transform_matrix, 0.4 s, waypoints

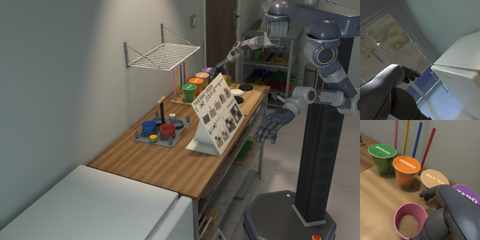R 242 -690 94, 15 31 -94, 90 -44 0, 96, tips 15 -10 123, 24 104 125, 6 105 125, -10 40 66, -21 39 60. L 360 388 287, 43 25 -87, -75 -43 -50, 96, tips 15 12 123, 21 -106 124, 4 -106 125, -13 -107 122, -28 -104 102. Base. Camera 828 1459 1009, -12 -87 -48, -99 16 -5
right matrix: 0.412 0.899 0.146 0.242 0.844 -0.437 0.310 -0.690 0.342 -0.004 -0.940 0.094; gripper: 0.096; thumb: 0.015 -0.010 0.123; index: 0.024 0.104 0.125; middle: 0.006 0.105 0.125; ring: -0.010 0.040 0.066; little: -0.021 0.039 0.060
left matrix: 0.497 -0.752 0.433 0.360 -0.868 -0.429 0.251 0.388 -0.003 -0.501 -0.866 0.287; gripper: 0.096; thumb: 0.015 0.012 0.123; index: 0.021 -0.106 0.124; middle: 0.004 -0.106 0.125; ring: -0.013 -0.107 0.122; little: -0.028 -0.104 0.102
base: 0.000 0.000 0.000

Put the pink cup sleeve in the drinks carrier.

right matrix: 0.412 0.899 0.146 0.246 0.844 -0.437 0.310 -0.682 0.343 -0.004 -0.939 0.058; thumb: 0.015 -0.011 0.123; index: 0.024 0.103 0.125
left matrix: 0.497 -0.752 0.433 0.360 -0.868 -0.430 0.250 0.388 -0.001 -0.500 -0.866 0.287
